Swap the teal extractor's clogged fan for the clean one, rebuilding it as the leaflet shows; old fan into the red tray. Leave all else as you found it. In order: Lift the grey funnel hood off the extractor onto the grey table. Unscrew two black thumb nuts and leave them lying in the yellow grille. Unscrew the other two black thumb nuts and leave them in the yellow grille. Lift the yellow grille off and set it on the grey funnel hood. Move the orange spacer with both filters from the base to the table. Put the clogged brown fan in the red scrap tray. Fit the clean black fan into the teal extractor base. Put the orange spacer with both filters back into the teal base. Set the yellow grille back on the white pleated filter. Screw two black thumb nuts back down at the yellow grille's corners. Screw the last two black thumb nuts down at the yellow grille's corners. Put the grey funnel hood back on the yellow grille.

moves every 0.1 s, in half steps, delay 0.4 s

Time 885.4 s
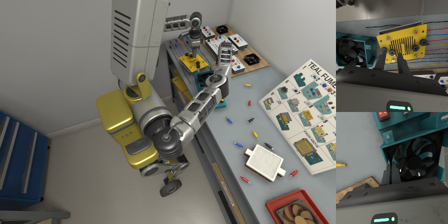C556 R557685426498600500400498495003e535622358 L524664464500600500499500600030e453619471

hold
R500502500500500500510
R500500500500500500508
hold
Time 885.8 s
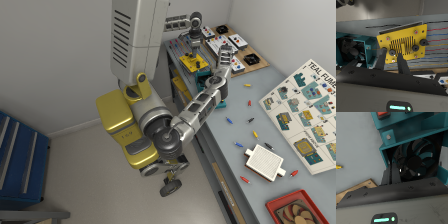C556 R557688426497600501400497494003e535624358 L524664464500600500499500600030e453619471

hold
R500498500
R500488500
R500476500
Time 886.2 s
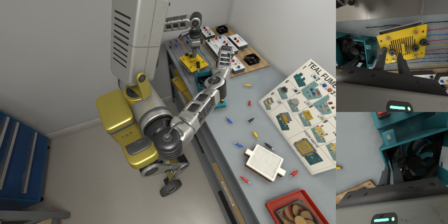C556 R557688426497600500400497494011e534625359 L524664464500600500499500600030e453619471

R500470500
R500464500
R500448500
R498434499
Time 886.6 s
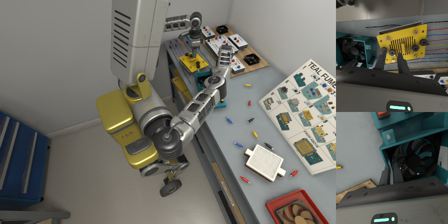C556 R557686426497600500400497494011e535623358 L524664464500600500499500600030e453619471

R498434499
R500446500
R500470500
R500490500
